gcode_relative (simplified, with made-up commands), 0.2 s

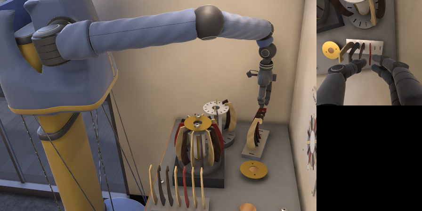R 885 120 234, -2 -5 -100, 30 95 -5, 12, tips 0 -18 176, 15 16 178, -15 16 178. Base. Camera 677 -1302 1071, -19 84 -51, 98 16 -10

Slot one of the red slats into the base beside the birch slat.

G91 G1 X1.9 Y2.0 Z-16.2 A0.0 B0.0 C0.0 S12.2
